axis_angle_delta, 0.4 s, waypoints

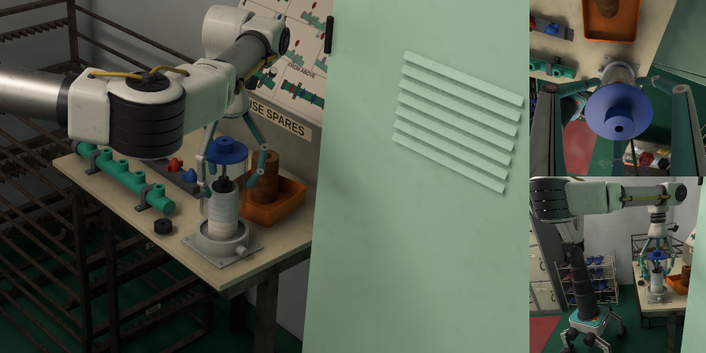R 568 -157 143, -1 0 -100, 7 -100 0, 80, tips 0 -45 199, 40 24 199, -42 24 199. Base. Camera 63 -1421 951, 36 78 -50, 92 -40 5

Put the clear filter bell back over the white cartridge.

position: 0.0 0.1 -0.5; rotation: 0.38 0.19 0.91 0.7; gripper: 6.5; thumb: 0.0 1.3 -0.2; index: -1.9 -1.0 -0.3; middle: 1.9 -1.2 -0.3
base: 0.0 0.0 0.0
